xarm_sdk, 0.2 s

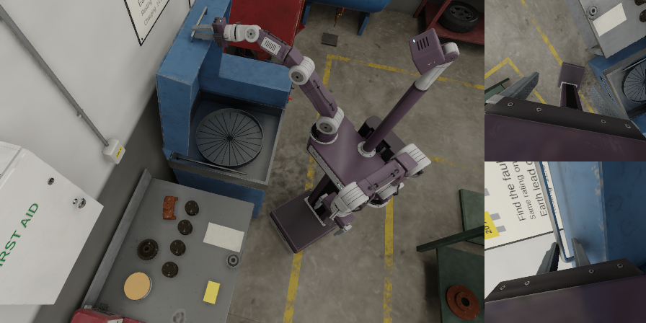R 454 -756 1690, 68 -70 -20, -14 14 -98, 28. L 389 187 1487, 0 0 -100, 0 -100 0, 110. Camera 843 255 2526, -25 -38 -89, -86 51 3
right.set_servo_cartesian([453.5, -755.5, 1690.3, -101.5, -0.4, -135.9])
right.set_gripper_position(215)
left.set_servo_cartesian([389.1, 187.0, 1487.0, -180.0, 0.1, 0.0])
left.set_gripper_position(850)

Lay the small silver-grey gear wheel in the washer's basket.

right.set_servo_cartesian([445.5, -746.8, 1694.3, -103.5, -2.2, -134.5])
left.set_servo_cartesian([389.3, 185.9, 1487.3, -180.0, 0.0, 0.0])
